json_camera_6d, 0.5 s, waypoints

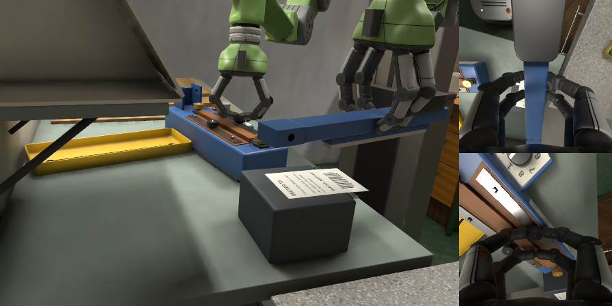R 19 -60 791, -7 98 18, 99 8 -9, 17, tips 19 -17 130, 18 17 131, -18 8 128, -18 -7 128. L 197 -48 535, -5 94 35, 52 32 -79, 29, tips 18 22 146, 18 -23 146, -18 -23 146, -18 22 146. Base. Camera 292, 5 -94 -35
{"right": {"position": [0.019, -0.060, 0.791], "rotation": [0.102, -0.174, 0.980, 0.993, 0.082, -0.088], "gripper": 0.017, "thumb": [0.019, -0.017, 0.130], "index": [0.018, 0.017, 0.131], "middle": [-0.018, 0.008, 0.128], "ring": [-0.018, -0.007, 0.128]}, "left": {"position": [0.197, -0.048, 0.535], "rotation": [0.856, -0.139, 0.499, 0.515, 0.323, -0.794], "gripper": 0.029, "thumb": [0.018, 0.022, 0.146], "index": [0.018, -0.023, 0.146], "middle": [-0.018, -0.023, 0.146], "ring": [-0.018, 0.022, 0.146]}, "base": [0.000, 0.000, 0.000]}

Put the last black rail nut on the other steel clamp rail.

{"right": {"position": [0.003, -0.065, 0.802], "rotation": [0.922, 0.094, 0.375, 0.322, 0.347, -0.881], "gripper": 0.003, "thumb": [0.019, -0.017, 0.129], "index": [0.018, 0.012, 0.130], "middle": [-0.018, 0.008, 0.127], "ring": [-0.018, -0.007, 0.127]}, "left": {"position": [0.196, -0.049, 0.535], "rotation": [0.858, -0.139, 0.494, 0.511, 0.322, -0.797], "gripper": 0.015, "thumb": [0.018, -0.011, 0.129], "index": [0.019, 0.023, 0.117], "middle": [-0.017, 0.022, 0.118], "ring": [-0.017, -0.024, 0.117]}, "base": [0.000, 0.000, 0.000]}
